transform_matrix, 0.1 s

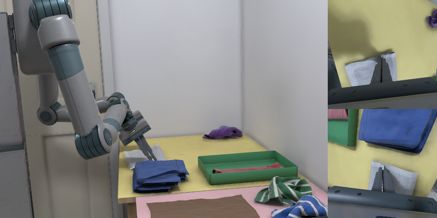R 432 -54 792, 48 -8 -87, -86 14 -49, 4. L 465 159 791, 48 -8 -87, 86 -14 49, 2. Base. Camera 6 -1509 1267, 31 93 -17, 94 -32 -5
right matrix: -0.160 -0.861 0.482 0.432 -0.987 0.136 -0.085 -0.054 0.007 -0.490 -0.872 0.792; gripper: 0.004
left matrix: 0.158 0.862 0.482 0.465 0.987 -0.137 -0.078 0.159 -0.001 0.488 -0.873 0.791; gripper: 0.002
base: 0.000 0.000 0.000

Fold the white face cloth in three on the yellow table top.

right matrix: -0.160 -0.858 0.488 0.431 -0.987 0.138 -0.081 -0.054 0.002 -0.495 -0.869 0.789; gripper: 0.006
left matrix: 0.157 0.861 0.483 0.464 0.988 -0.137 -0.077 0.160 0.000 0.489 -0.872 0.788; gripper: 0.000
